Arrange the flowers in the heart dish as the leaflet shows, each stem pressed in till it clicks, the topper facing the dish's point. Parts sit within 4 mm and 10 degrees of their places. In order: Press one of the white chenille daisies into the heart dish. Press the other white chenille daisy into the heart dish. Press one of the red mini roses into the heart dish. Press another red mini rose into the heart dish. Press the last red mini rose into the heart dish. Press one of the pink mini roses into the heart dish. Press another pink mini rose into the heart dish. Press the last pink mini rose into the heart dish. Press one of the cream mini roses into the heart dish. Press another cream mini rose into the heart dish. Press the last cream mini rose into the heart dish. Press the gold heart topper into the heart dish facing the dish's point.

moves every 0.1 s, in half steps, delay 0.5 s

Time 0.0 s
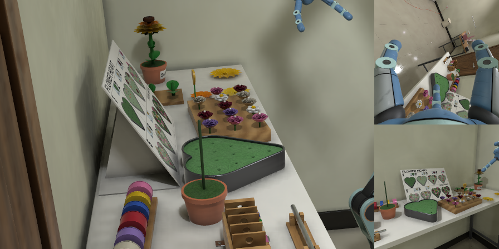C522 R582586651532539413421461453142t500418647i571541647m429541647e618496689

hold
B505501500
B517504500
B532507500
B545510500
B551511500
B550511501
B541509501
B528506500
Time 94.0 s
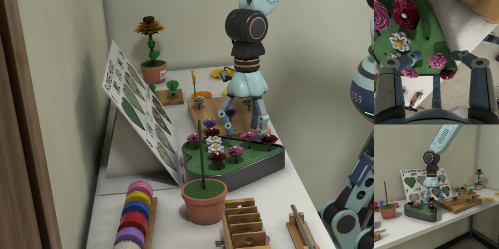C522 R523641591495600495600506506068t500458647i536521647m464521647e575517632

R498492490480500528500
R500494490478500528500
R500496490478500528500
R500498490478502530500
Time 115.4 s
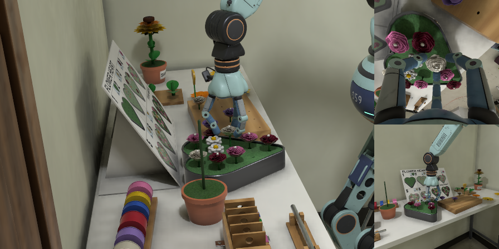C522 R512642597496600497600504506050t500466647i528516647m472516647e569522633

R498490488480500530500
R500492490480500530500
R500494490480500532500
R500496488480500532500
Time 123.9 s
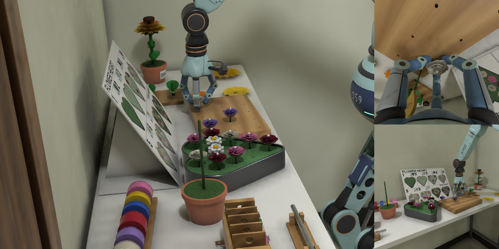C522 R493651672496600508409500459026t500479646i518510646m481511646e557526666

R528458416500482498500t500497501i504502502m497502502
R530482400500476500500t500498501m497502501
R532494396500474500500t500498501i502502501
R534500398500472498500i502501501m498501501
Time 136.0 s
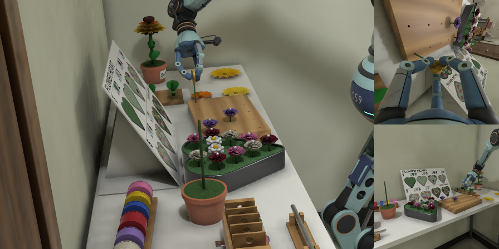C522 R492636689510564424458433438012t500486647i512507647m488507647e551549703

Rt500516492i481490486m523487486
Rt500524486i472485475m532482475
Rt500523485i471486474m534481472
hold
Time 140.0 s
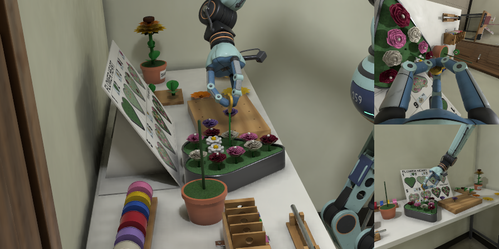C522 R513621585505564423453433442001t500492644i506500645m491506647e567516650

R508508500
R506510500
R504510500
R504510500
R502510500
R500510500
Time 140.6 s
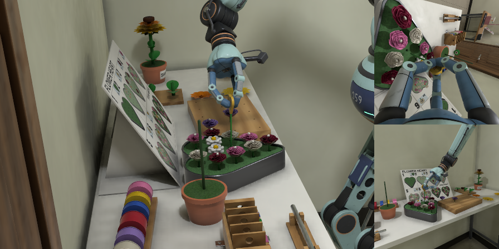C522 R514622586505564423453433442001t500492644i506500645m491506647e567517650

R500512500
R500512500
R500510500
R500510500
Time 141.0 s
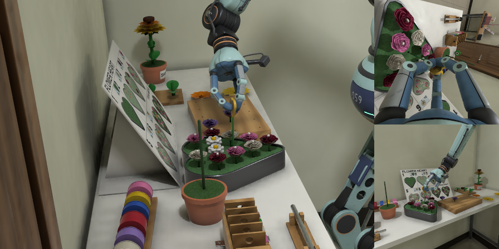C522 R515624586505564423453433442001t500492644i506500645m491506647e566517650

R498510500
R498510500
R496510500
R494510498
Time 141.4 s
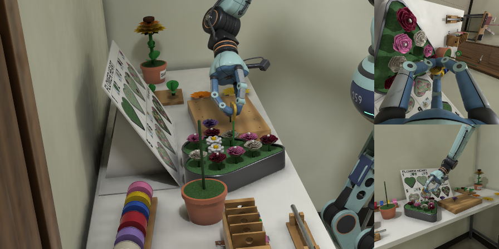C522 R515627586505564423453433442001t500492644i506500645m491506647e565519649

R494510498
R496506498
R498502500
R500502500502500502500
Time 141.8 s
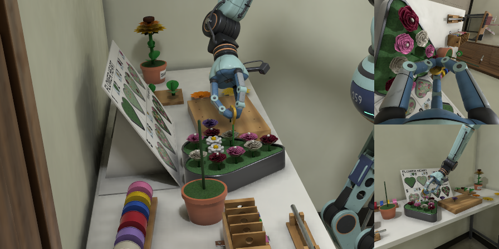C522 R515629586505564423453433442001t500492644i506500645m491506647e564520649

hold
R500500500
R498502500500502500500
R500506500500506500500
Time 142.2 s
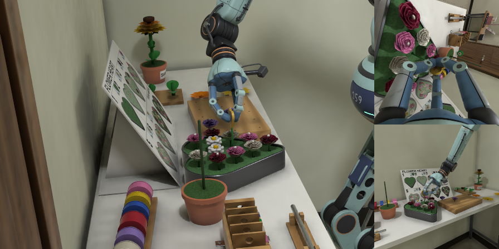C522 R514631585505564423453434442001t500492644i506500645m491506647e563522649

R500508500500508500500
R500508500500506500500
R500510500500504500500
R500510500
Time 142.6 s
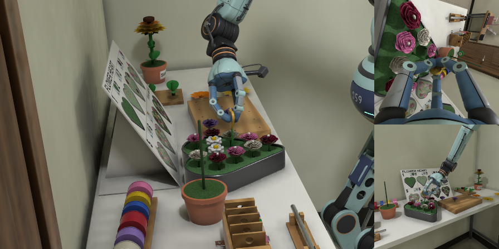C522 R514631585505564424454434441001t500492644i506500645m491506647e563522648

R500510500
R500510500
R500514500
R500516500
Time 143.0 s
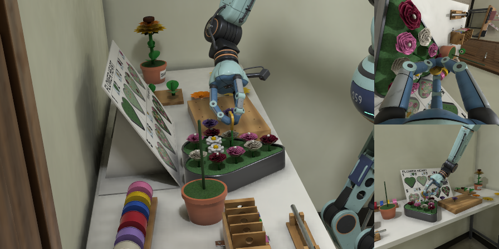C522 R514633585501564424451434443001t500492644i506500645m491506647e563522648

R500518500m530478473
R498520500m530477473
R498500498500500500500m531479473
hold
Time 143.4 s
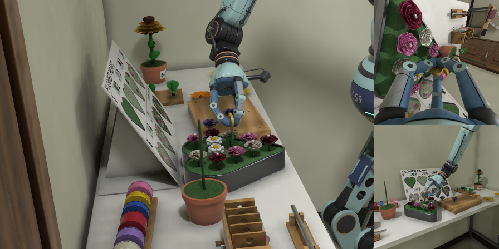C522 R514634585501564423451433444001t500493644i506500645m491507647e562523648

R498502500
hold
hold
hold
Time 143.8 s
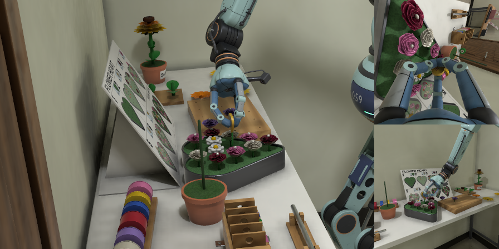C522 R514635586501564423451433444000t500494643i506501645m492509646e562523648

R500500500
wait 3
R500500500
hold
hold
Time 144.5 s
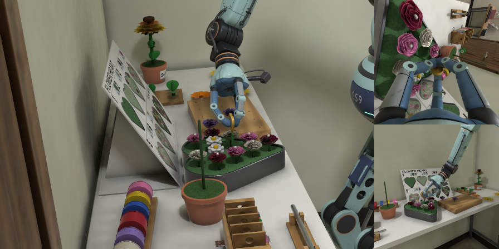C522 R514634585501564423450433444000t500493644i506501645m492508647e562523648

Rt500519486i472488475
Rt500518487i474489477m530480474
Rt500508494i487495491m516490490
Rt500497500i502503501m500500501
Rt500495500i504504501m498501500
Rt500493500i506506501m497502500
Rt500486501i514511501m490505499
Rt500484502i517513501m485506499
Rt500489502i513510501m489504499
Ri506504501m494501500
Ri500501501
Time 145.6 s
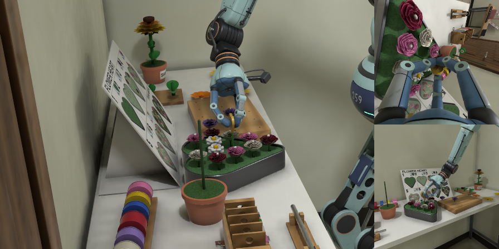C522 R514634585501564423451433444007t500489644i509502645m490509648e562523648

Ri499499500
hold
hold
R500492512i499499500m501500500
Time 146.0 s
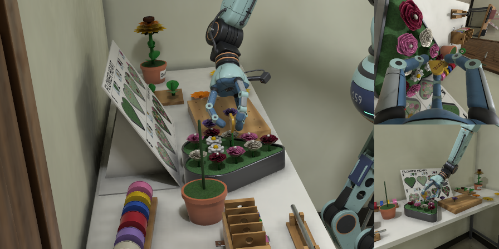C522 R514634585501564423451433444038t500473646i524514646m478514646e562523648

R502480528t500501501
R502460546
R502442560
R500434564
R498430560
R498438550
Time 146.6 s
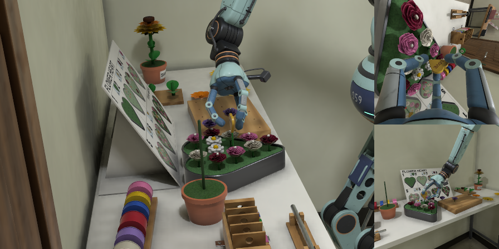C522 R514633587501564423451433444038t500473646i523514647m477513647e562522648

R498454536
R498474520
hold
R498498500
